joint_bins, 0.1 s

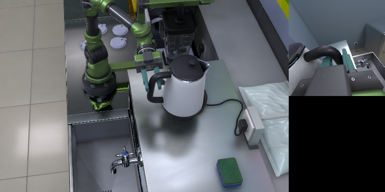R joints -26 -5 9 99 -81 41 74, 464 185 203, 97 1 -24, -2 -99 -12, 31. Camera 1308 17 1197, -63 10 -77, 15 99 1

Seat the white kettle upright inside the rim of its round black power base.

126 122 133 136 124 133 131 69
